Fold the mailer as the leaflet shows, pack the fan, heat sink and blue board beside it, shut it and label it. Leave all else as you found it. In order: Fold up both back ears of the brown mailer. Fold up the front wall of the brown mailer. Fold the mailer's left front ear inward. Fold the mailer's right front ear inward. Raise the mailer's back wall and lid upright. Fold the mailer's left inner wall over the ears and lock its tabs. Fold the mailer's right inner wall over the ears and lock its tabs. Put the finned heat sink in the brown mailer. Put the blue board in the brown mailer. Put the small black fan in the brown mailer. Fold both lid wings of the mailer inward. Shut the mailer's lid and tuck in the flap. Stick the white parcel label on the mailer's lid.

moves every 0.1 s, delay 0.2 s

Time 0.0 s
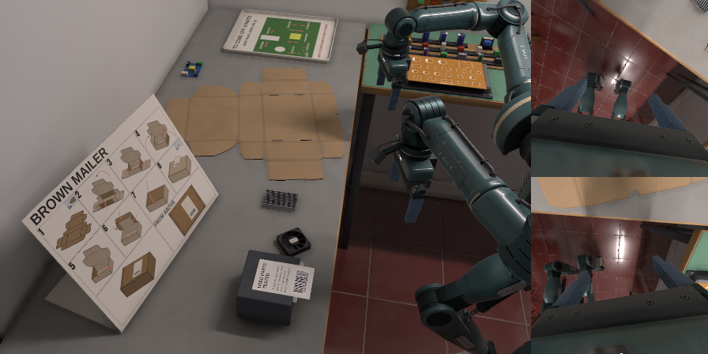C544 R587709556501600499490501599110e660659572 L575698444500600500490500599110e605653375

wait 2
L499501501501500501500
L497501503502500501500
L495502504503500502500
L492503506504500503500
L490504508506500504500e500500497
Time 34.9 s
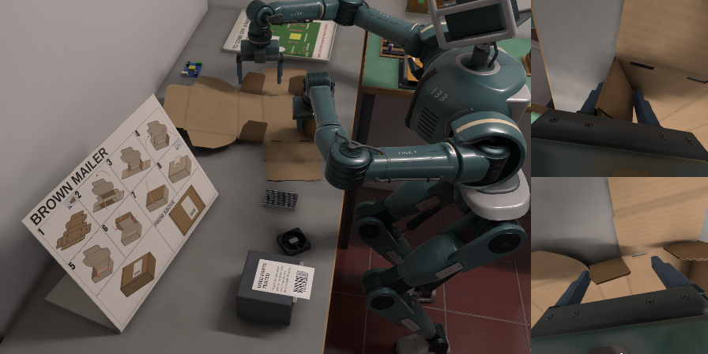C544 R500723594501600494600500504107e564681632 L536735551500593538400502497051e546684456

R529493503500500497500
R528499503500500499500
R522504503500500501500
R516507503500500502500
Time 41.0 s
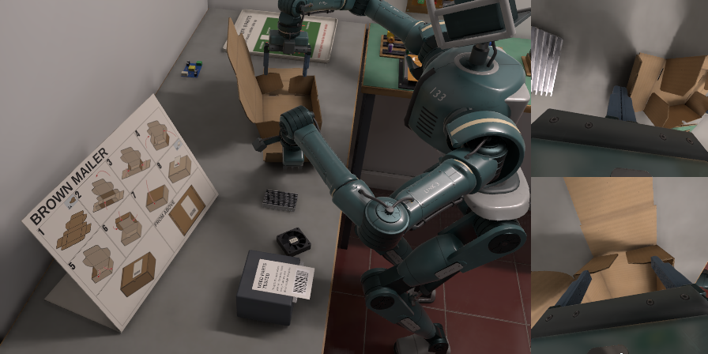C544 R518717594495600492600505502106e577680644 L520729507498591541498459591000e561691422

R500504501500500499500 L500500500501500500500
R501508500500500498500 L501498501510500500500
R502512500501500497500 L501496502519501500500
R502515500 L500497507522501500500
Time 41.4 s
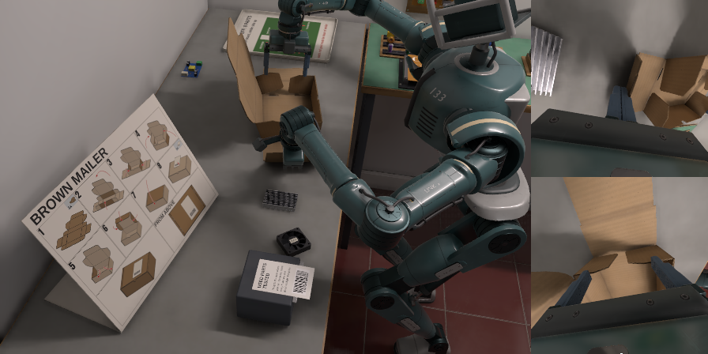C544 R518717595495600492600505502106e577680644 L520729507499591542497458591000e561691422

R502518500 L498498512520500500500
L498501510512500500500
L499505506503500500500
L499512506493500500500
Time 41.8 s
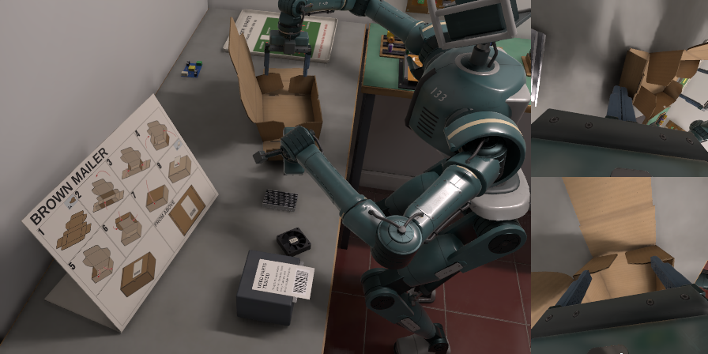C544 R518717594496600493600504502105e577680644 L521727510499574567498433574000e567699415

L499517507484500499500
L499517506475500499500
L499512504472500499514
L500498503482499499500
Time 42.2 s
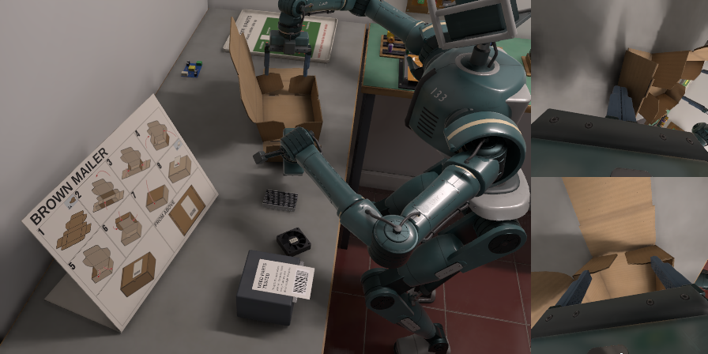C544 R518717594496600493600504503105e577680644 L521731512499579561498439579000e564698418

L502486503495499500529
L503480506505500500500
L504480509510501500500
L503488507508501500500
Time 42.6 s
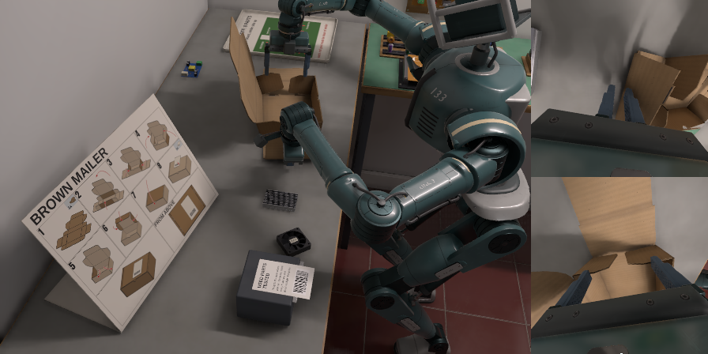C544 R518717594496600493600504503105e577680644 L521730512499592539497461592022e558691426

L501496504
hold
L500500502
hold
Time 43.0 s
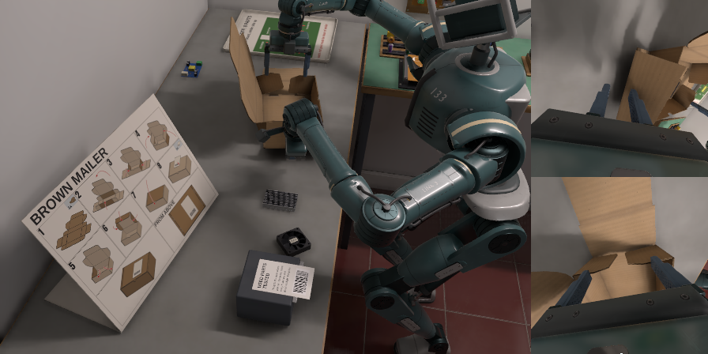C544 R518717594496600493600504503105e577680644 L522724514498588548497452588034e559692424

hold
L500494512506501502526e500499500
R502518501500500497487 L499488524511501506528
R503519501 L496486537510501511500
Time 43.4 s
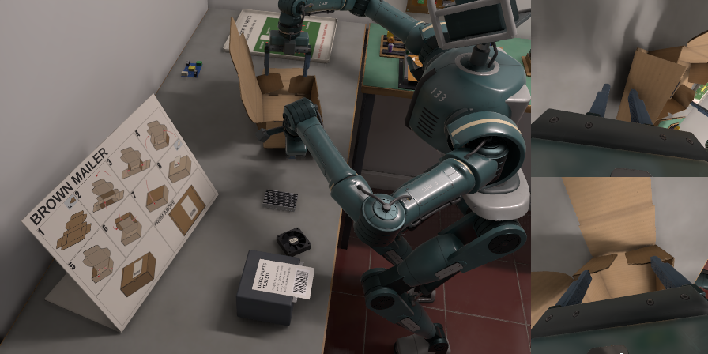C544 R518717594496600493600504503105e577680644 L522724514498588548497452588034e559691424

R503519501500500496478 L494487547506501514500
R503519501 L495495551499500516500
R502517501501500496500 L497505547492498517495
L497511529484495515500
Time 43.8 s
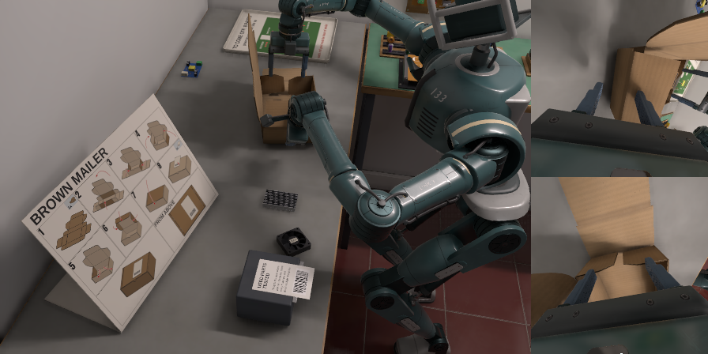C544 R519718594498600492600503503082e577681644 L520718529486579560507441580062e556691429

R501517501 L494514510478492513484
L492515499476490512500
L493515495477489511468
L494514493480489510500
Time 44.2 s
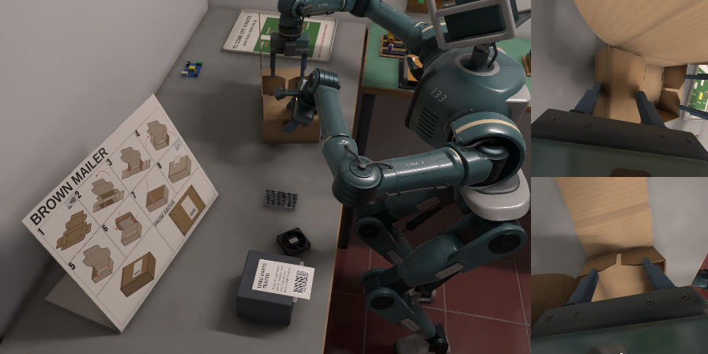C544 R520718594499600493600501503078e577681644 L519721542464584540513462592062e548683446

L494515493483490508500
L495516496488493504500
L496515499493496501497
L498512498497498499500
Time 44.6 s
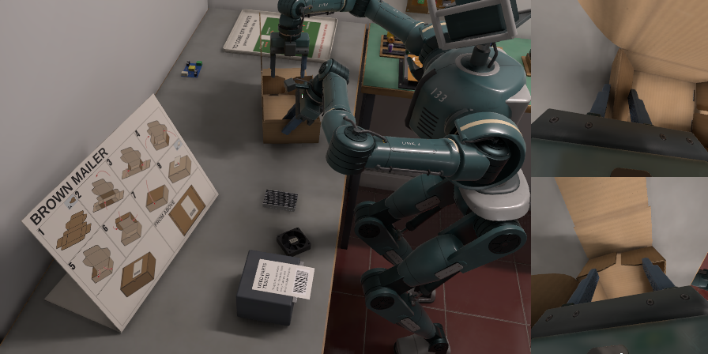C544 R520718594499600493600501503078e577681644 L517726539446584506501494600030e546676460

L498510498499499498490
L498508496498499498490
L498506497498499499490
L498505496497498499490
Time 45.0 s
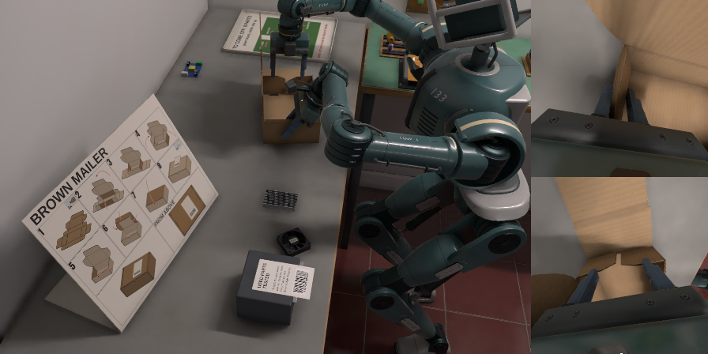C544 R520718594499600493600501503078e577681644 L516730538445584498497500600022e546676464

L498503497497498499493
L498503497
hold
L498506498498499500496
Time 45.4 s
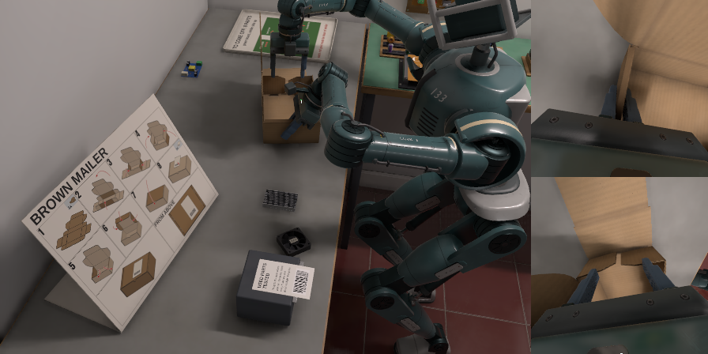C544 R520718594499600493600501503078e577681644 L516730536446584496496502600011e546676464

L498510498499499500496
L498515498500500500500
L499520498500500499500
L499525496
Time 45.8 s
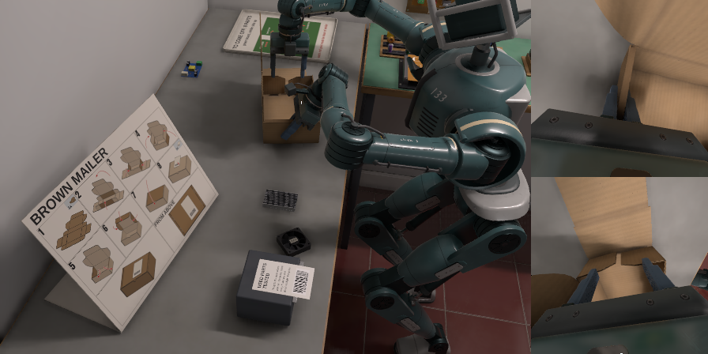C544 R520718594499600493600501503078e577681644 L516730536445584498497501600009e546676463

L499529496500500498500
L499529496500500497504
L499529496500500497510
L498529495500500497506
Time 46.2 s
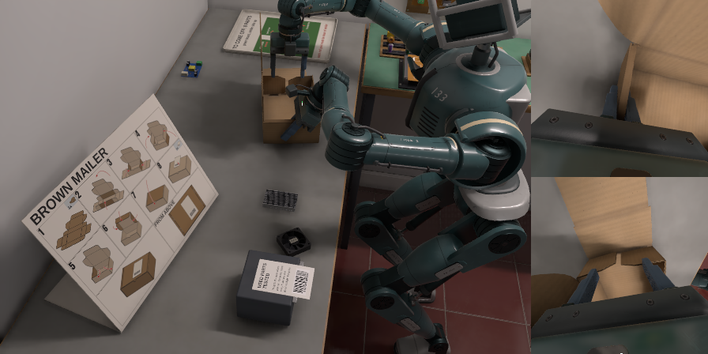C544 R520718594499600493600501503077e576681644 L516731536444583498497500600009e546677462

L497524494
hold
hold
hold
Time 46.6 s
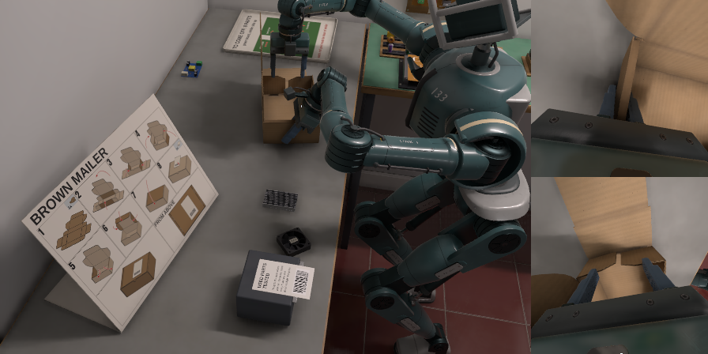C544 R520718594499600492600501503078e576681644 L517733536448586498497500600015e546678462

hold
L495513495498500504503
L495506495496499504500
L495501495495498505500
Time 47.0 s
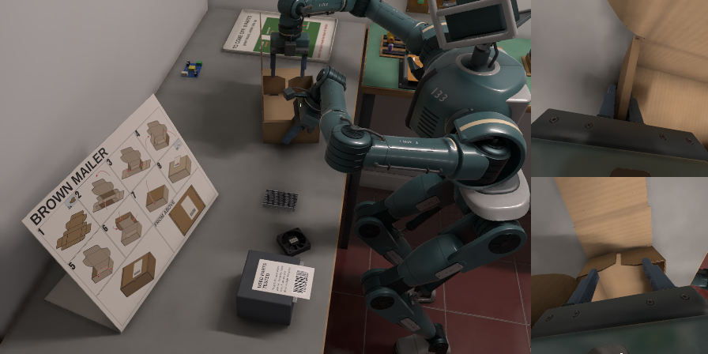C544 R520718594499600492600501503078e576681644 L517733536449586498496500600015e546678462

L495499495495497504500
L496500496496498503500
L496500495
L496500495
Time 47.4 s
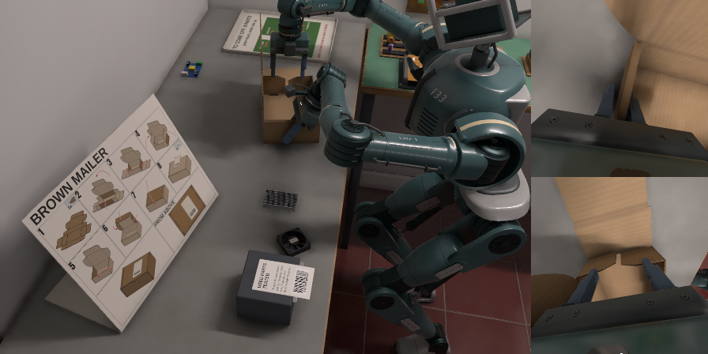C544 R520718594500600493600501503078e577681644 L517732535448585491493507600020e546676465

L496501495
L496504495
L496508495
L496513496501500501500
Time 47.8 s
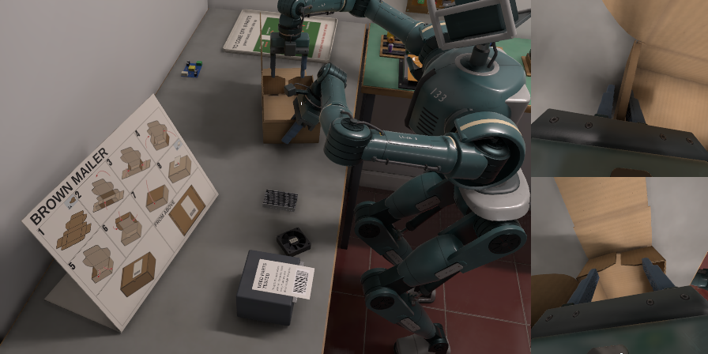C544 R520718594499600493600501503078e577681644 L517732535447584490493507600019e546676465

L497517496
L497520495501501500500
L496522496501502501500
L496523495500502501500
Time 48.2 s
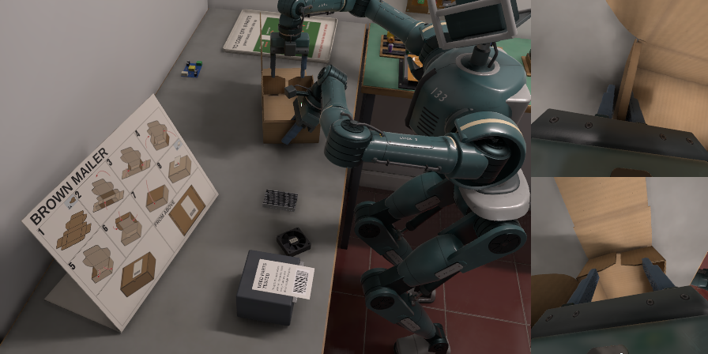C544 R520718594499600493600501503078e576681644 L517733535447584492493505600018e546677465

L496524495
hold
hold
R500502500 L495514497500502504490
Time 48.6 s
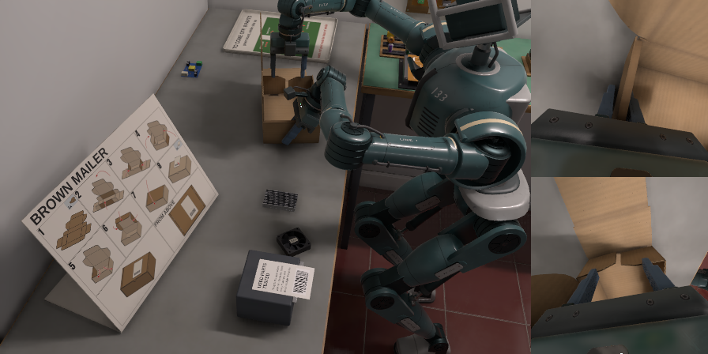C544 R520718594499600493600501503077e576681644 L517733535449586494494503600018e546677464

R500490503501499498460 L494507499
R498485522500497500460 L494504499
R496487542500492501460 L494503498499500505496
R496496543501482500460e515497511
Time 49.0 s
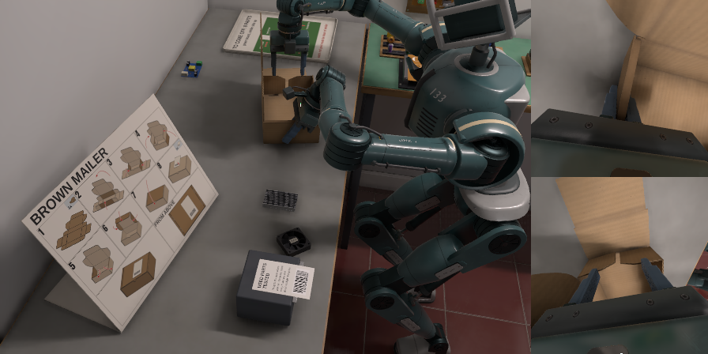C544 R520715596501600493600499504070e576680643 L517733536450586496495502600010e546677463

R496503533502472500460
R496506525502468501460 L496508498499500504504
R497507523502467501462 L497513498
R497507522503467501500 L497517498
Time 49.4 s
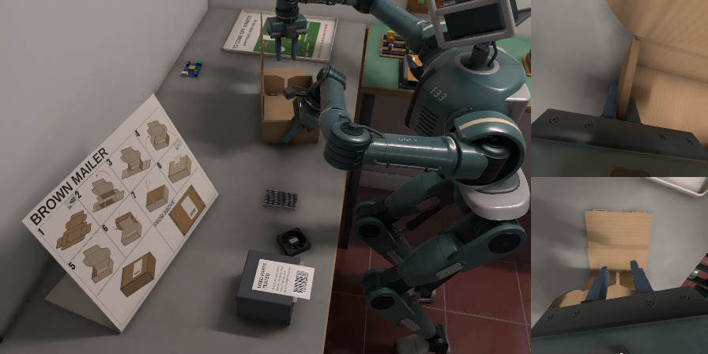C544 R519714613502600495594500535034e582679648 L517733536448586496496502600009e546677463

R496507521502467501500 L497521497
R496508521502467500500 L497522497
R496509522503467500500 L497522498499500505500
R496512523504467500500 L497518499500501505500
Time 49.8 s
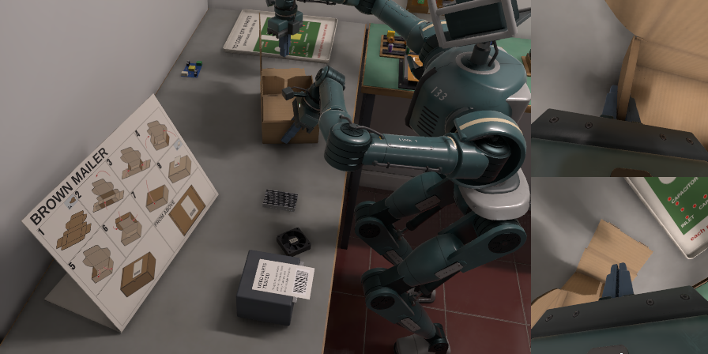C544 R518716622501600498565501576000e584681649 L517733536449586497496501600009e546677463

R496514524504467499500 L497513500
R496517524505468498500 L497512500500501504500
R497517523506471498500
R498511515504482499500
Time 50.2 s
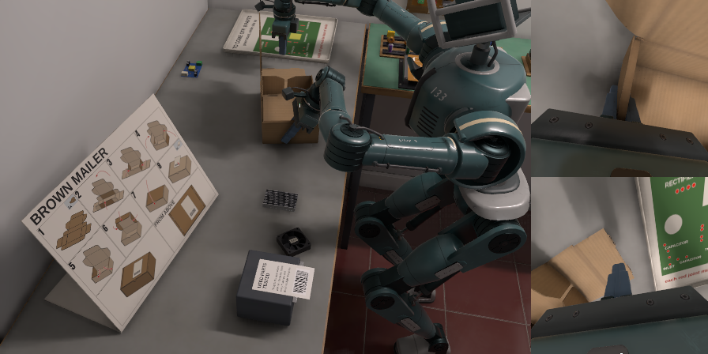C544 R517721633501600504520496598000e586683651 L517733536449586497496501600009e546677462

R498505505502492500500
R499502501
hold
hold
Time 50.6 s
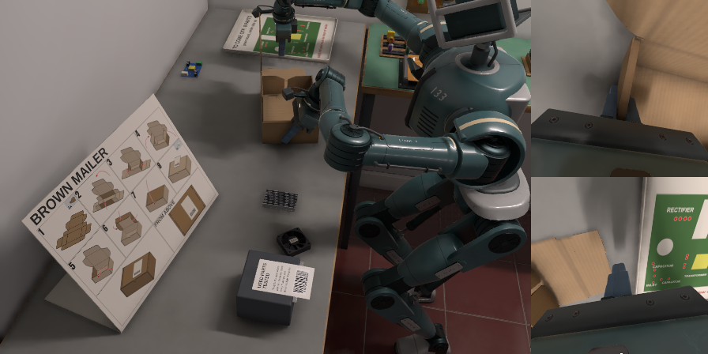C544 R516725638500600510497490599000e587684652 L517733536449586498496500600009e546677462

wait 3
R499501500
hold
hold
R499515499501500500500
R498528498503500500500
R498528498e500504500
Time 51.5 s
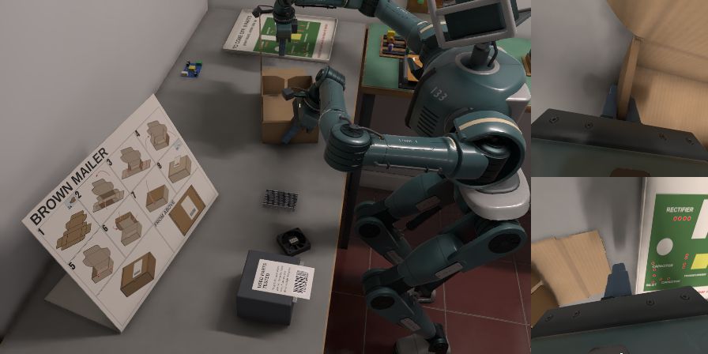C544 R517725638499599510497490599000e587684652 L517733536449586498496500600009e546677462

R499521497
R499512494
R499505491
R499503489
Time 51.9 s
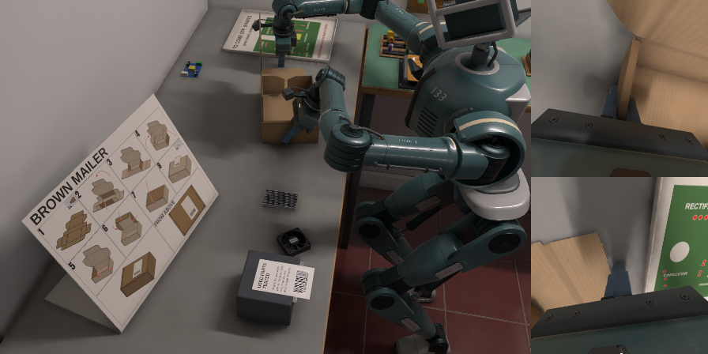C544 R517735637499599513497487599000e588686652 L517733536449586498496500600009e546677462

R499501492
R499496494499501500500
R499490494497502500500
R500486494488505499500
